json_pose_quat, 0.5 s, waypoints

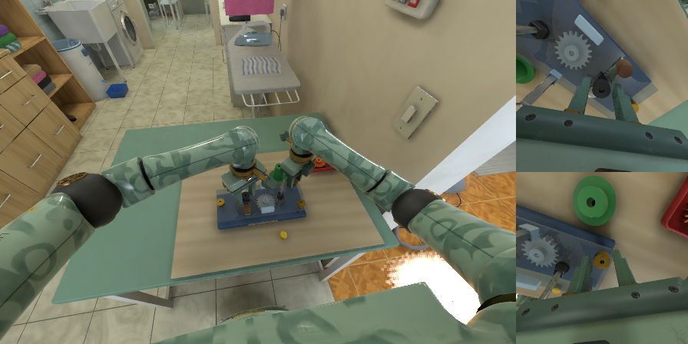R 485 -202 83, 1 0 -100, 53 -85 1, 34. L 445 -32 101, -2 0 -100, -47 88 1, 36. Base. Head -10 51. Camera 129 -13 603, 62 -11 -78, -18 -98 0
{"right": {"position": [0.485, -0.202, 0.083], "rotation": [0.003, 0.961, 0.277, 0.006], "gripper": 0.034}, "left": {"position": [0.445, -0.032, 0.101], "rotation": [0.007, 0.243, -0.970, -0.004], "gripper": 0.036}, "base": [0.000, 0.000, 0.000], "head": [-0.179, 0.889]}

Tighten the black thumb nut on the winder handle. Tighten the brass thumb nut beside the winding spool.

{"right": {"position": [0.484, -0.202, 0.082], "rotation": [0.003, 0.684, 0.729, 0.003]}, "left": {"position": [0.446, -0.032, 0.100], "rotation": [0.004, 0.705, -0.709, -0.005]}, "head": [-0.180, 0.889]}
